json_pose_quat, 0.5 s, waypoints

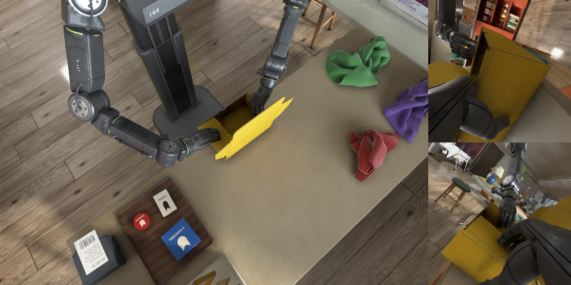R 431 -127 71, 0 36 -93, 2 93 36, 63, tips 13 2 105, 17 76 105, 3 79 105, -10 78 102, -23 78 90. L 458 122 26, 48 -11 -87, 0 99 -13, 3, tips 13 -33 103, 15 -48 104, 6 -49 104, -10 -52 102, -23 -53 91. Base. Camera 773 -297 944, -33 19 -92, 61 79 -6
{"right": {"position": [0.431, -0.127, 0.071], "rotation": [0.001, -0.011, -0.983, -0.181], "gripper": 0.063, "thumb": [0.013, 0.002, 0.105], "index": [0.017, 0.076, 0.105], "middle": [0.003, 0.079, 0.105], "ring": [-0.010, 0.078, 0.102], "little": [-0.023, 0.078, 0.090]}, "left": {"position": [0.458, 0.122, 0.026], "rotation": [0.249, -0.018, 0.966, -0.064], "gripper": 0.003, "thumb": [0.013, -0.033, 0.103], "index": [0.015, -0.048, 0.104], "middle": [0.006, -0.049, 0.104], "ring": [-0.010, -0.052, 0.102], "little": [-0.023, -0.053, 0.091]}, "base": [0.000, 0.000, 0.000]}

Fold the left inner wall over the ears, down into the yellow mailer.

{"right": {"position": [0.437, -0.097, 0.079], "rotation": [-0.037, -0.020, -0.982, -0.185], "gripper": 0.061, "thumb": [0.012, 0.000, 0.104], "index": [0.018, 0.078, 0.105], "middle": [0.003, 0.074, 0.106], "ring": [-0.010, 0.075, 0.102], "little": [-0.023, 0.077, 0.091]}, "left": {"position": [0.459, 0.123, 0.025], "rotation": [0.252, -0.021, 0.965, -0.066], "gripper": 0.000, "thumb": [0.018, -0.067, 0.081], "index": [0.017, -0.030, 0.095], "middle": [0.004, -0.033, 0.094], "ring": [-0.010, -0.045, 0.099], "little": [-0.022, -0.050, 0.090]}}
